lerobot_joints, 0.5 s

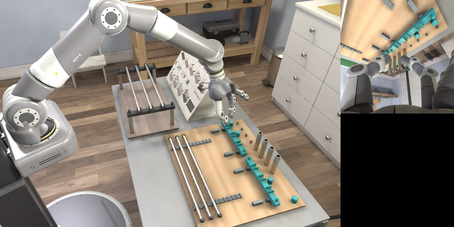R joints 10 46 -7 78 -33 51 -33, 730 -265 183, 14 -36 -92, 95 32 2, 22, tips 0 -28 175, 30 123 159, 0 17 176, -30 123 158. Torso joints 721. Base. Camera 49 -799 900, 45 62 -64, 81 -59 -1
{"j1.pos": 10.0, "j2.pos": 46.2, "j3.pos": -7.3, "j4.pos": 78.4, "j5.pos": -32.6, "j6.pos": 50.9, "j7.pos": -33.5, "grip.pos": 15, "thumb_x.pos": 0.0, "thumb_y.pos": -28.4, "thumb_z.pos": 174.7, "index_x.pos": 30.3, "index_y.pos": 122.6, "index_z.pos": 158.6, "middle_x.pos": 0.0, "middle_y.pos": 17.0, "middle_z.pos": 175.9, "ring_x.pos": -30.3, "ring_y.pos": 123.2, "ring_z.pos": 158.0, "t1.pos": 721.0, "forward.pos": 0.0, "left.pos": 0.0, "turn_left.pos": 0.0}

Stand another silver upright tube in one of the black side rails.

{"j1.pos": 16.1, "j2.pos": 59.6, "j3.pos": -6.1, "j4.pos": 58.9, "j5.pos": -34.5, "j6.pos": 49.7, "j7.pos": -44.4, "grip.pos": 19, "thumb_x.pos": 0.0, "thumb_y.pos": -27.5, "thumb_z.pos": 175.5, "index_x.pos": 30.3, "index_y.pos": 124.7, "index_z.pos": 156.8, "middle_x.pos": 0.0, "middle_y.pos": 25.2, "middle_z.pos": 178.0, "ring_x.pos": -30.3, "ring_y.pos": 124.9, "ring_z.pos": 156.8, "t1.pos": 721.0, "forward.pos": -0.1, "left.pos": 0.0, "turn_left.pos": 0.0}
